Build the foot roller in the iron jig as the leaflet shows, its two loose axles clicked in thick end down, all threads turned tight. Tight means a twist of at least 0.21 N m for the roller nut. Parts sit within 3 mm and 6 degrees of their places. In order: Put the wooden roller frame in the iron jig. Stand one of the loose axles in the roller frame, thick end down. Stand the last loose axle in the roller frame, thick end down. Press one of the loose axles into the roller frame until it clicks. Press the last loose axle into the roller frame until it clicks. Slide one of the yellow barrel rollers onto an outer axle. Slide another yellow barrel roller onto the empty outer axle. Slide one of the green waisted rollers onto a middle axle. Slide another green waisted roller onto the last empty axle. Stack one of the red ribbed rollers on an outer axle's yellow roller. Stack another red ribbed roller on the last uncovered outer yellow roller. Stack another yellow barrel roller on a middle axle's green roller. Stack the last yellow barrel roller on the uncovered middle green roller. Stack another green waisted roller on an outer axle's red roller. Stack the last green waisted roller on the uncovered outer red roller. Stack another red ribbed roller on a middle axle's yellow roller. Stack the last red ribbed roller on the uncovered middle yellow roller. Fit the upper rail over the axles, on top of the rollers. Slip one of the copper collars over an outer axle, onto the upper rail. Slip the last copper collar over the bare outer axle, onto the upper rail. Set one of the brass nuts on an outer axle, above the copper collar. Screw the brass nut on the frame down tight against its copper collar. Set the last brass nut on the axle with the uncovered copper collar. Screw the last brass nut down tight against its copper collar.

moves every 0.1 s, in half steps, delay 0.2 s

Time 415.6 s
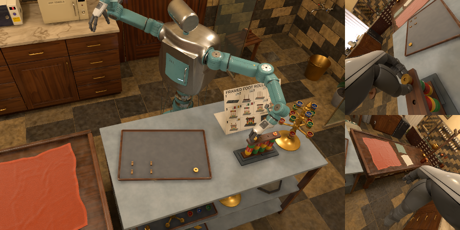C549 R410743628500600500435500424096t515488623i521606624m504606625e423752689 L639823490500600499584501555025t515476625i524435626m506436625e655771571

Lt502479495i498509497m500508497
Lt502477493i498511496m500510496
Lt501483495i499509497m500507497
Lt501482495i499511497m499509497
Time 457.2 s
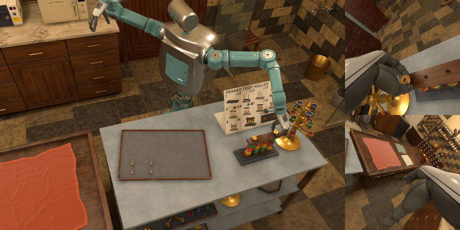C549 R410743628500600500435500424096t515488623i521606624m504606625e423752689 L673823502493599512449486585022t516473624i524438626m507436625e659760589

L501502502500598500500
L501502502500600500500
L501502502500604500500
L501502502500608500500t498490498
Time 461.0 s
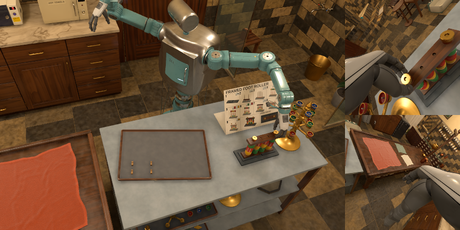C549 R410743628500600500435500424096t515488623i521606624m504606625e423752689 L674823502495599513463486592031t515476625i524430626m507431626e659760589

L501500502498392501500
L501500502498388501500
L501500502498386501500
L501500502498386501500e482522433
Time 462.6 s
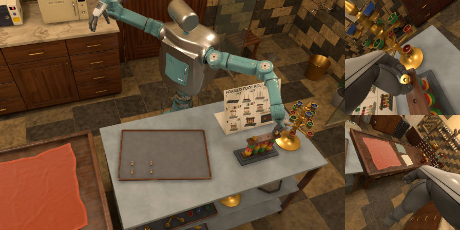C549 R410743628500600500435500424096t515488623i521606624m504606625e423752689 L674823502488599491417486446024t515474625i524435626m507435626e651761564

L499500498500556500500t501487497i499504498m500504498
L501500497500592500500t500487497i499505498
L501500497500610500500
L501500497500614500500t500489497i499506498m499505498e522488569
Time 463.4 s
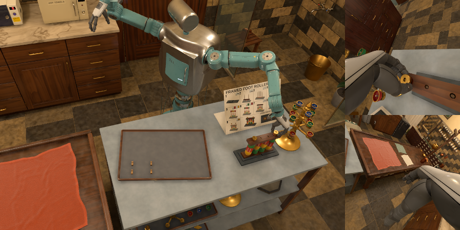C549 R410743628500600500435500424096t515488623i521606624m504606625e423752689 L673823502488599507416486552021t516472624i524436625m506436625e657756585

L499500498500600500500e512546521
L500500500500600500500
L500500500500600500500
L498500501502602499500
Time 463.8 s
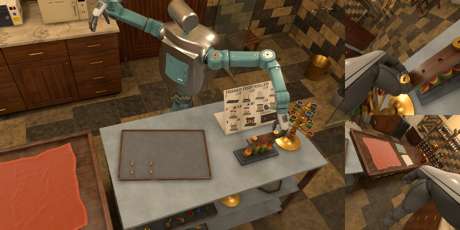C549 R410743628500600500435500424096t515488623i521606624m504606625e423753689 L673823502496599513475487596021t516472624i524436625m506436625e660765590

L498500501502606499500
L498500501499612498500
L498500501499602498500
L498500501500560500500t498490497
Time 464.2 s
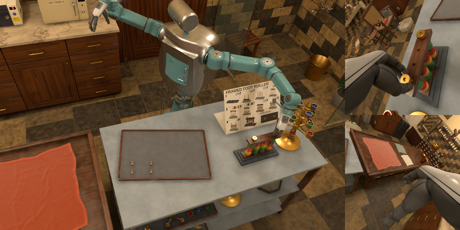C549 R410743628500600500435500424096t515488623i521606624m504606625e423752689 L673823502506599512548487587021t516472624i524436625m506436625e658774579

hold
hold
hold
Lt499491498i499506499
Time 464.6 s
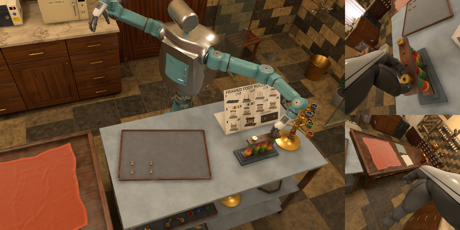C549 R410743628500600500435500424096t515488623i521606624m504606625e423753689 L673823502510599507576488563021t515472624i524436625m506436625e656775572

L500498500502498499500t500496499i500502499m500502499
L500500500502492499500t500501500i500499500m500499500
L502500499500480500500
L503500501500442500500t500501500i500498500m500498500
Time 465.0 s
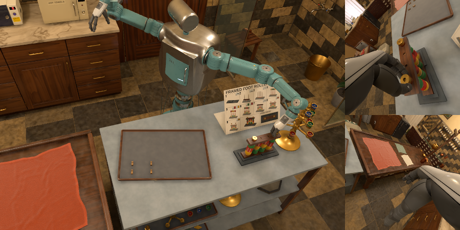C549 R410743628500600500435500424096t515488623i521606624m504606625e423753689 L673823502510599508575487565023t515473624i524435625m506435625e656774573

L504500499500404500500t500502500i500498500m500498500
L503498501500392500500i500498500m500497500
L502498499498394501500t500501500i500498500
L502500499498398501500m500499500
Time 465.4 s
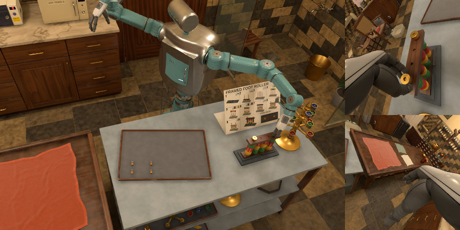C549 R410743628500600500435500424096t515488623i521606624m504606625e423752689 L674823502504599513526486596027t515475624i524432625m506433625e660771585

L502500499498400501500m500499500e494446513
L501500502499400503500m500499500
L501500502499400503500
L501500502498396501500
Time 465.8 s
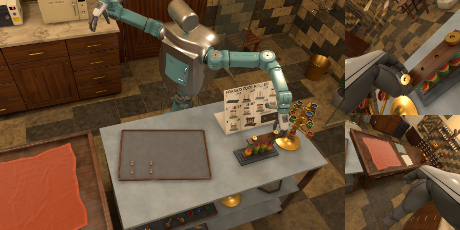C549 R410743628500600500435500424096t515488623i521606624m504606625e423752689 L674823502492599512446486583029t515475624i524431625m506431625e659759589

L501500502498390501500e486484454
L501500502498384501500
L501500502500382500500
L501500502500382500500
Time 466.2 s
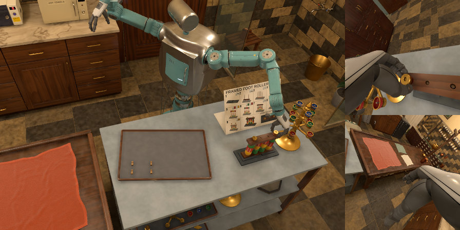C549 R410743628500600500435500424096t515488623i521606624m504606625e423752689 L674823502486599503405486528029t515475624i524431625m506431625e655754580

L498500501500382500500
L497502502500390500500
L497502502501430502500
hold
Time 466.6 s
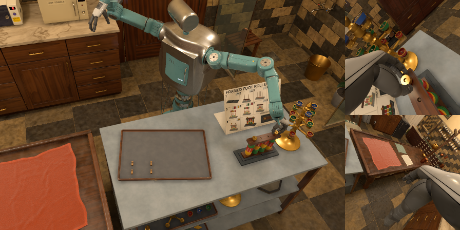C549 R410743628500600500435500424096t515488623i521606624m504606625e423752689 L673823502489599491420486442030t515476624i524431625m506431625e650760564

L500500500500496500500
hold
hold
L500500500500502500500t500498500i500503500m501503500
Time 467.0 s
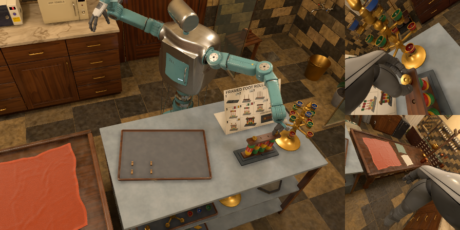C549 R410743628500600500435500424096t515488623i521606624m504606625e423752689 L673823502489599491423486438030t515476624i524431625m506431625e649761562

Lt500496500i500505500m501505500
L502498499500502500500t500496500i500505500m500505500
L502498499500504500500t500501500i500505500m500505500
L500500500500508500500t500499500i499501500m500501500
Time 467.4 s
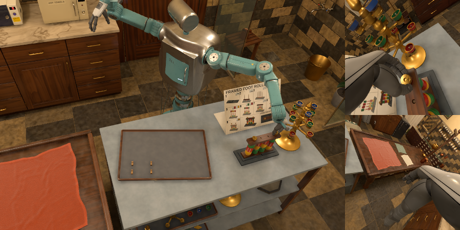C549 R410743628500600500435500424096t515488623i521606624m504606625e423752689 L673823502489599491422486438024t515474624i524435626m507435626e649761562

L500500500500520500500t501495499i499502499m500502499
L501500497500556500500t501489498i499503499m500503498
L501500497499592498500t501488497i499505498m500504498
L502500499499610498500e526474572
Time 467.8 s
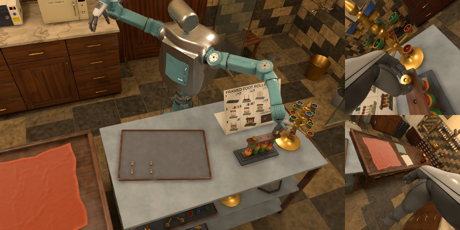C549 R410743628500600500435500424096t515488623i521606624m504606625e423752689 L674823502487599493411486456023t516473624i524435625m506436625e651759566

L502500499500614500500t500490497i499506498m500505498
L501500497500614500500t499490498
L501500497500614500500
L499500498500608500500
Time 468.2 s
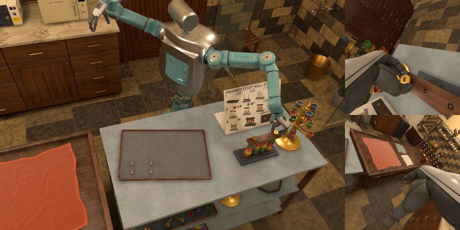C549 R410743628500600500435500424096t515488623i521606624m504606625e423752689 L673823502487599504408486536022t516473624i524436625m507436625e656754580

L499500498500602500500
L499500498500598500500e514544529
L499500498500596500500
L500500500500596500500
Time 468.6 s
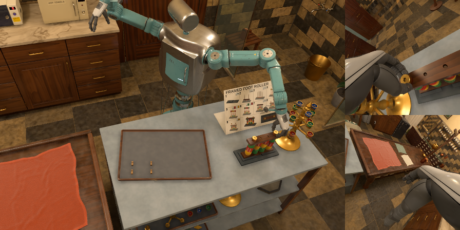C549 R410743628500600500435500424096t515488623i521606624m504606625e423752689 L673823502495599513466486593022t516473624i524436625m507436625e659759589

L500500500499598498500
L500500500499602498500
L498500501501608497500
L498500501501606497500
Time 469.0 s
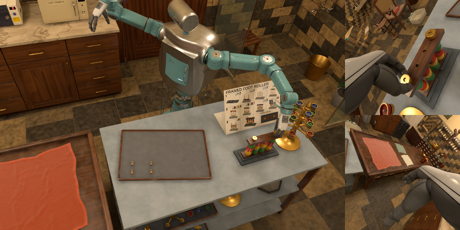C549 R410743628500600500435500424096t515488623i521606624m504606625e423752689 L673823502504599512528487595022t516472624i524436625m507436625e660771585

L498500501500568500500
L500500500500526500500
hold
hold
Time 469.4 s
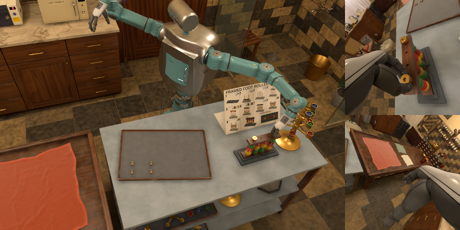C549 R410743628500600500435500424096t515488623i521606624m504606625e423752689 L673823502509599508571488570022t516472624i524436625m507436625e657774575

Lt499492498i500504499m500504499
L500500500502498499500t500497500i500501500m500501500
L500500500502492499500t500501500i500499500m500499500
L503500501500480500500t500501500i500499500m500499500
L503500501500444500500t500502500i500498500m500498500
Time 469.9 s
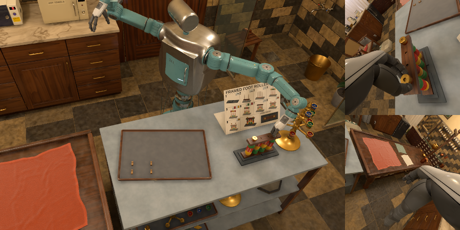C549 R410743628500600500435500424096t515488623i521606624m504606625e423752689 L673823502510599509570487570023t516473625i524435625m507435625e657774575

L504500499501410502500t500502500i500498500m500497500
L503500501499398503500t500502500i499498500
L502500499498398501500i499498500
L502500499498400501500
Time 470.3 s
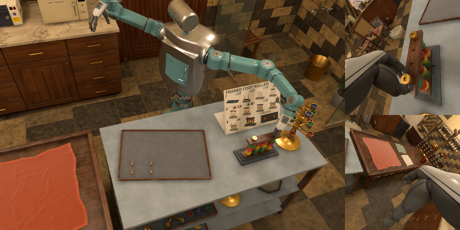C549 R410743628500600500435500424096t515488623i521606624m504606625e423752689 L674823502504599513530486595028t516475625i524433625m507433625e660769586

L500498500498402501500m500499500
L501498502498404501500e489450491
L501500502499402503500
L503500501499398503500
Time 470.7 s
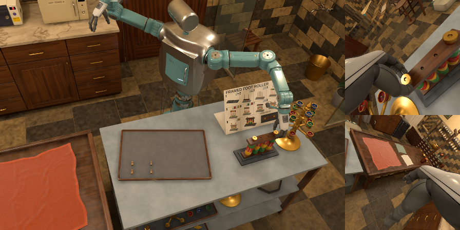C549 R410743628500600500435500424096t515488623i521606624m504606625e423752689 L674823502495599513459486590030t516476625i523431625m507431625e658757588

L501502502498392501500
L501500502500390500500
L501500502500390500500
L499502503500388500500i501500500
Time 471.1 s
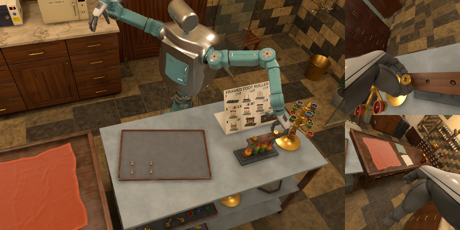C549 R410743628500600500435500424096t515488623i521606624m504606625e423752689 L674823502487599505408486537030t516476625i523431625m507431625e654752579

L499502503500388500500
L498500501500390500500
L497500502500392500500
L497500502500408500500
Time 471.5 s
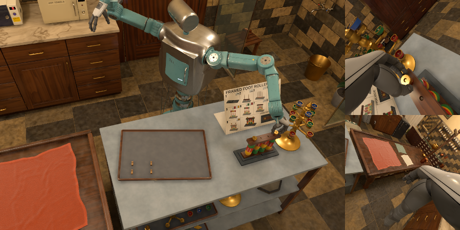C549 R410743628500600500435500424096t515488623i521606624m504606625e423752689 L674823502487599493410486458030t516476625i524431625m507431625e650758564

L499502503500448500500
hold
hold
hold
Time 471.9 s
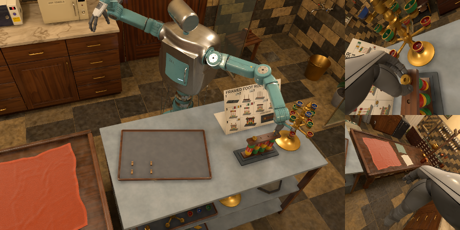C549 R410743628500600500435500424096t515488623i521606624m504606625e423752689 L674823502492599488445485418030t516476625i524431625m507431625e647763557

L499500498t499495500i500505500m500505500
L499498498500502500500t499494500
Li500505500m500506500
L500500500500504500500t500499500i500506500m500501500
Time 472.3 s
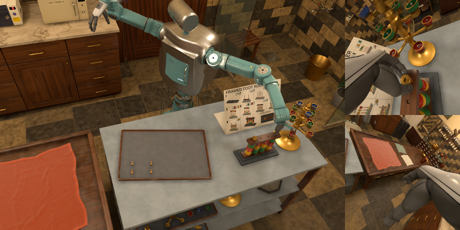C549 R410743628500600500435500424096t515488623i521606624m504606625e423752689 L673823502492599488444485419024t515473625i524435626m507434626e647763557

L500500500500508500500t500496499i499502500m499502499
L500500500500520500500t501491498i499503499m499504498
L502500499500556500500t501487497i499504498m499506498e518480534
L502500499500592500500i499505498m500505498
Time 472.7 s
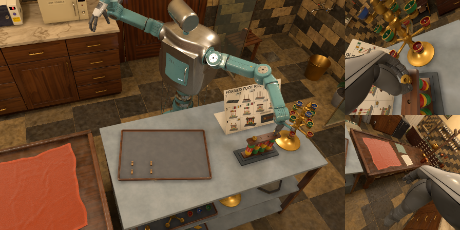C549 R410743628500600500435500424096t515488623i521606624m504606625e423752689 L673823502491599488438485423023t516473625i524436626m506435625e647762558

L502500499500610500500t500488497i499506498m500506498
L502500499500614500500
L501500497500614500500t499488497
L501500497499614498500
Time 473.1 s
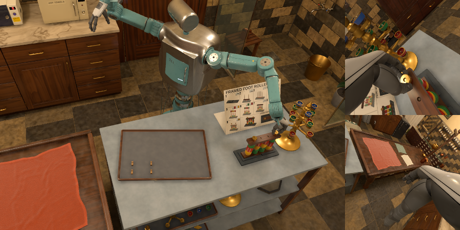C549 R410743628500600500435500424096t515488623i521606624m504606625e423752689 L673823502486599498402486486021t516472625i524436625m506436625e652755571

L501500497499614498500
L499500498500614500500e520514559
L499500498500606500500
L501500497498598501500
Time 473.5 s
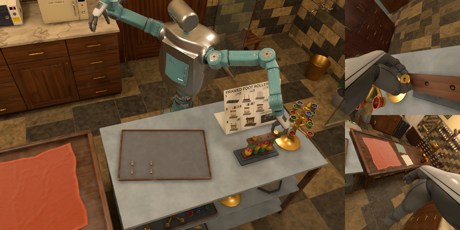C549 R410743628500600500435500424096t515488623i521606624m504606625e423752689 L673823502490599509425486564021t516472625i524436625m506436625e656753585

L501500497500596500500
L499500498500596500500
L500500500499598498500
L500500500499600498500
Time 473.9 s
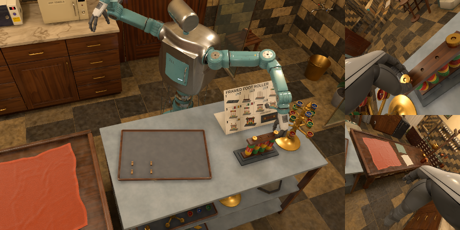C549 R410743628500600500435500424096t515488623i521606624m504606625e423752689 L673823502498599513485486598021t516472625i524436625m506436625e659762589

L498500501499596498500
L497500499500564500500
hold
L500500500t498488497
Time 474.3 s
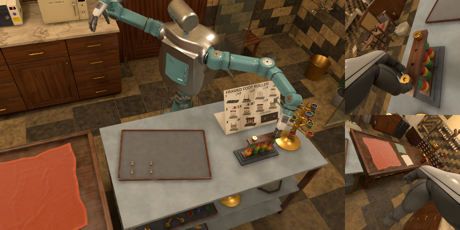C549 R410743628500600500435500424096t515488623i521606624m504606625e423752689 L673823502506599511546488588021t516472625i524436625m506436625e659772582

hold
Lt499491498i499504499m500504499
Lt500497500i500501500m500501500
L500500500502498499500t501501500i500499500m500499500
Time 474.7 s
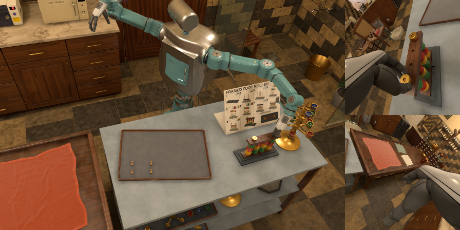C549 R410743628500600500435500424096t515488623i521606624m504606625e423752689 L673823502506599511547487587021t515472625i524436625m506435626e659772582

L500500500502492499500t501501500i500499500
L502500499500480500500t500502500i500498500m500498500
L503500501500448500500t500502500i500497500m500497500
L503500501500416500500t500503500i500497500m500497500
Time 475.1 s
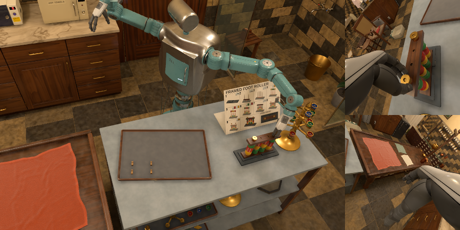C549 R410743628500600500435500424096t515488623i521606624m504606625e423752689 L673823502506599512541487590025t515474625i524434625m506434626e659771583

L503500501498402501500
L502500499498402501500e494444516
L502500499498402501500t500500499m500499500
L501500502498402501500
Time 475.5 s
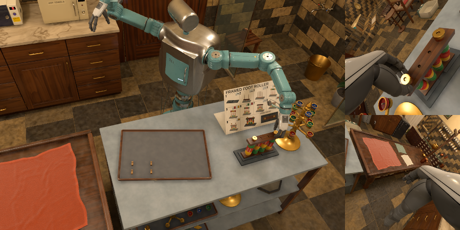C549 R410743628500600500435500424096t515488623i521606624m504606625e423752689 L674823502497599513477486596031t515477625i524431625m506431626e659761589

L501500502499400503500t500499500
L501500502499394503500t500499500
L503500501498388501500
L501500502500386500500e483506439
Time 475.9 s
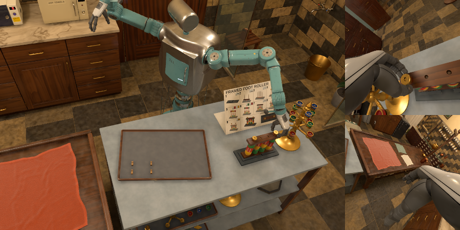C549 R410743628500600500435500424096t515488623i521606624m504606625e423752689 L673823502488599507418486555030t515476625i524431625m506431626e655751583

L499500503500386500500
L499500503500388500500
L498500501500388500500
L497500502500388500500
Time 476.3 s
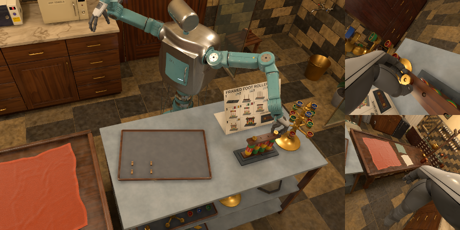C549 R410743628500600500435500424096t515488623i521606624m504606625e423752689 L674823502486599496404486476030t515476624i524431625m506431626e651754569

L498502504501402502500
L499502503501444502500
L498502501500482500500
hold
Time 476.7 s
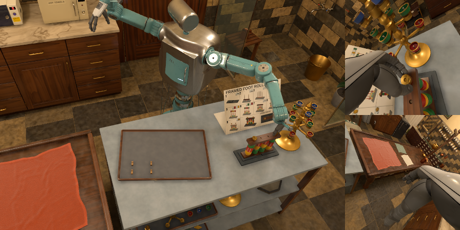C549 R410743628500600500435500424096t515488623i521606624m504606625e423752689 L673823502491599488440485422030t515476624i524431625m506431626e647762558

L500498500
Lt500496500i500504500m500505500
Lt500495500i500505500m500506500
Lt500495500i500505500
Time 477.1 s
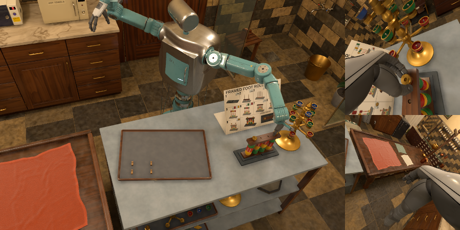C549 R410743628500600500435500424096t515488623i521606624m504606625e423752690 L673823502491599488440485422029t515475624i524432626m506431626e647762558

Lt500501500m500506500
Lt500497499m500502499
Lt500492498i499504499m500503498
Li499503499
L502500499
Lm500503499
Li500504499
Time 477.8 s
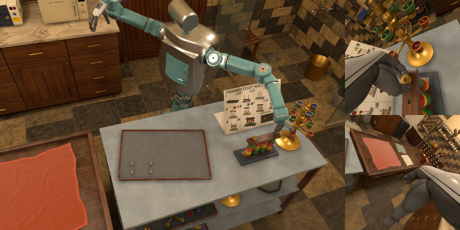C549 R410743628500600500435500424096t515488623i521606624m504606625e423752689 L673823502491599488440485422023t515473624i524435626m506436625e647762558

hold
L502500499500504500500
L502498499500520500500t501492498
L502498499499562498500
L503500498499598498500
L502500499500612500500
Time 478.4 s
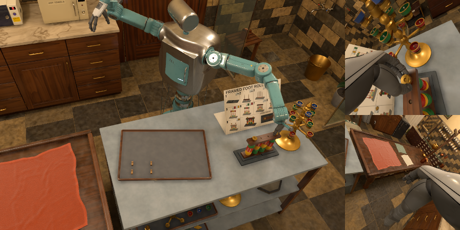C549 R410743628500600500435500424096t515488623i521606624m504606625e423752689 L674823502489599490424485436022t515473624i524436626m506436625e648759561

L502500499500616500500e525470573
L502500496500616500500
L501500497500616500500
L499500498500616500500
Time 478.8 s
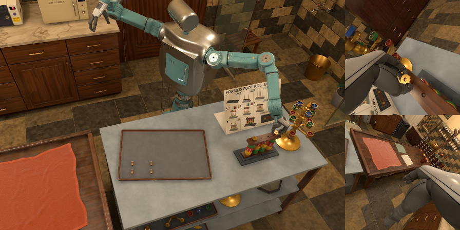C549 R410743628500600500435500424096t515488623i521606624m504606625e423752689 L674823502486599501402486514022t517473624i524436626m506437625e653752576

L499500498499614498500
L499500498499606498500t497493498
L499500498500600500500
L498500497500598500500
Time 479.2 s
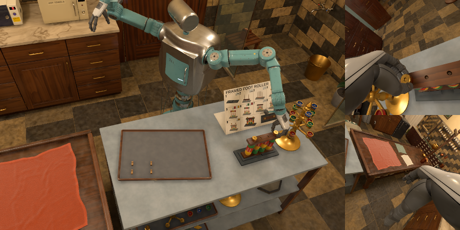C549 R410743628500600500435500424096t515488623i521606624m504606625e423752689 L674823502493599511444487582022t518473624i524435626m506437625e657754587

L498500497500598500500
L497500499500600500500
L497500499500606500500
L496500501499594498500
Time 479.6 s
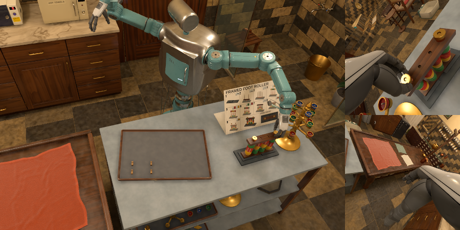C549 R410743628500600500435500424096t515488623i521606624m504606625e423752689 L674823502501599513512487598022t516473624i524435626m506437625e660766587

L497500499499554498500
hold
Lt498494499m501501500
hold
